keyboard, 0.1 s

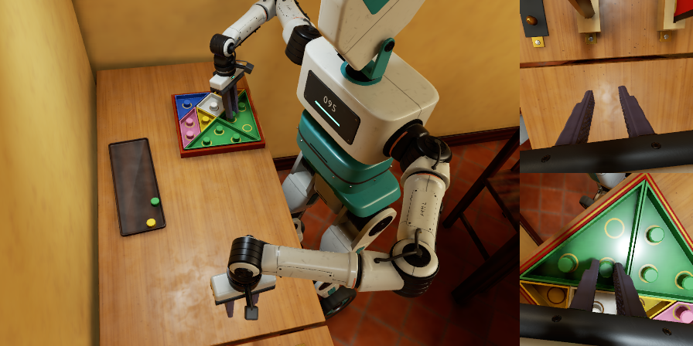R -11 1045 1084, 15 98 -9, -53 0 -85, 24. L 34 977 364, 0 100 0, -95 0 -31, 40. Base. Camera 1096, 6 79 62, 100 -8 0

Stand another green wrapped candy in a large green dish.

R> f3 x24
